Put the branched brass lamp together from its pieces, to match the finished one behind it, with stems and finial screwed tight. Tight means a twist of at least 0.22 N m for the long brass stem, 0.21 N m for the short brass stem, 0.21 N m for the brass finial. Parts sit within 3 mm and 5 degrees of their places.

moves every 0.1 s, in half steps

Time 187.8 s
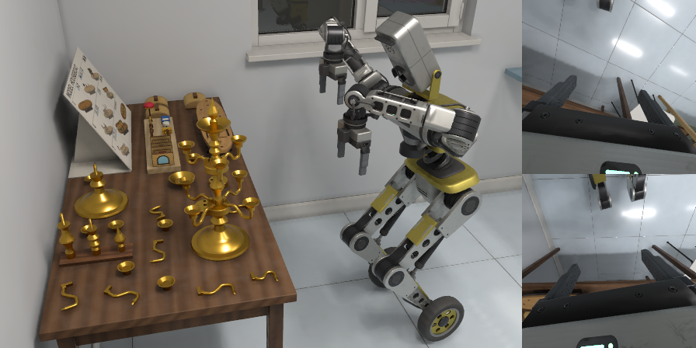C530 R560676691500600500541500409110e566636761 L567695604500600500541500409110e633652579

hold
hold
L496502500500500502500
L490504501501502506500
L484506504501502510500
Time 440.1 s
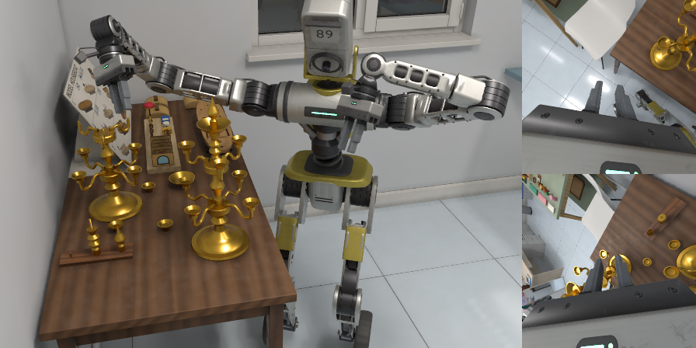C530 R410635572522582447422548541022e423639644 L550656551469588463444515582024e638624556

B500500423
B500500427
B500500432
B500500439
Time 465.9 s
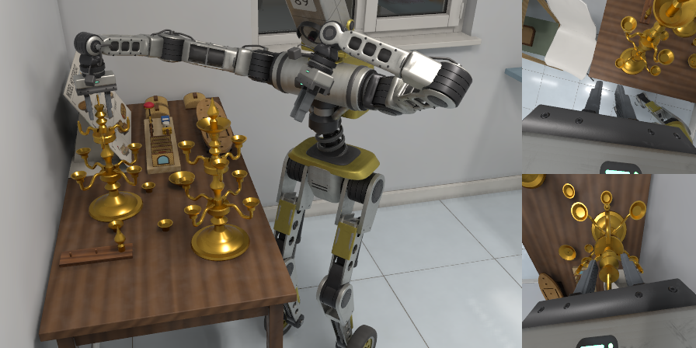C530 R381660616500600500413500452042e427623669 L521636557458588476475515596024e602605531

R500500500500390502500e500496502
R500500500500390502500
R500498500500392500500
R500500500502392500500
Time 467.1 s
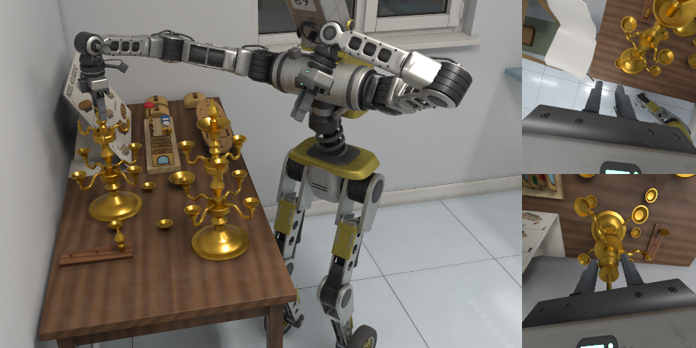C530 R380660616500600499548499412042e427624669 L521636557458588476475515596024e602605531

R500500500500590500460
R500500500500608500464
R500500500500608500500
R500500500500608500500
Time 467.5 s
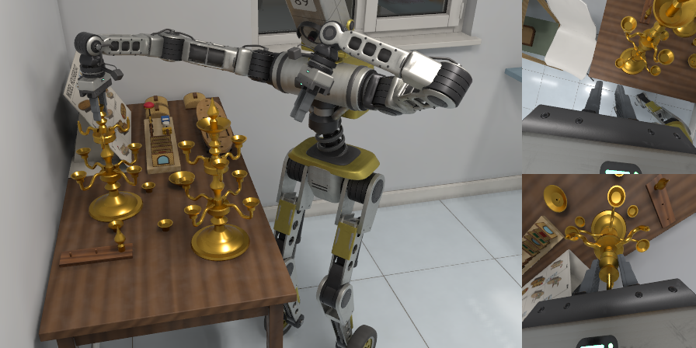C530 R380660616500600500472500404032e427623669 L521636557458588476475515596024e602605531

R500500500500610500500
R500500500500610500500
R500500500500608500500
R500500500500608500500
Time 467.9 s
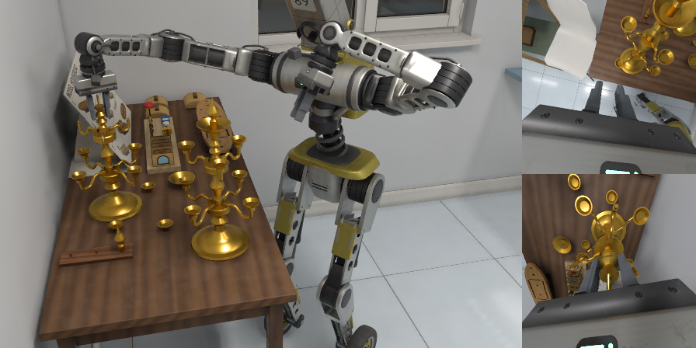C530 R380661616500600500411500454032e427623669 L521636557458588476475515596024e602605531

R500500498500610500500
R500500498500610500500e502494500
R500500500498608500500
R500500500498608500500
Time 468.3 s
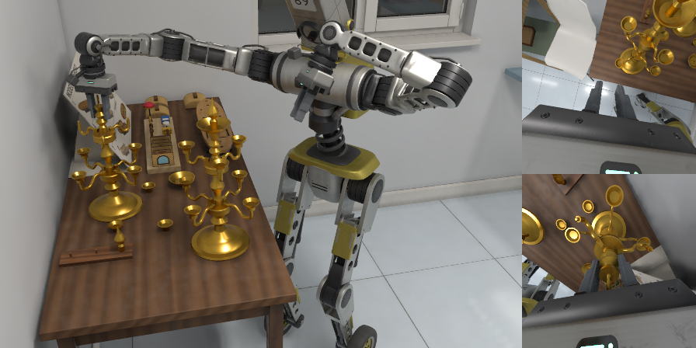C530 R380661616500600500405500532032e427622669 L521636557458588476475515596024e602605531

R500500500500610500500
R500500498500610500500
R500500498500608500500
R500500500498608500500
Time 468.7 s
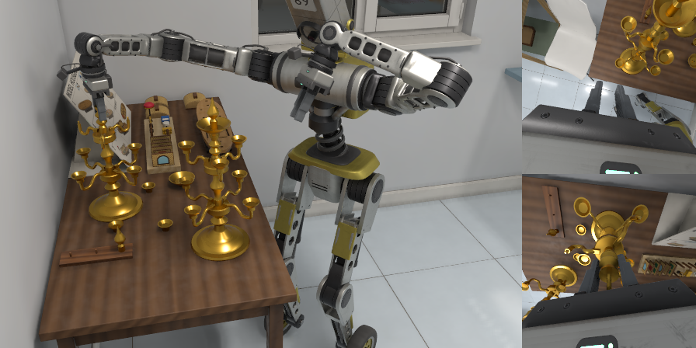C530 R380661616500600500458500591032e427623669 L521636557458588476475515596024e602605531

R500500500498608500500e500492502
R500500500500610500500
R500500498498610500500
R500500498498608500500
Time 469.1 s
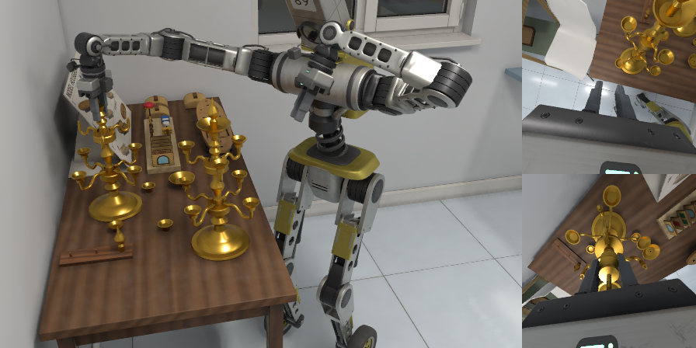C530 R380661616500600501537500593032e427622669 L521636557458588476475515596024e602605531

R500500498498608500500
R500500500498610500500
R500500500498610500500
R500500498498608500500
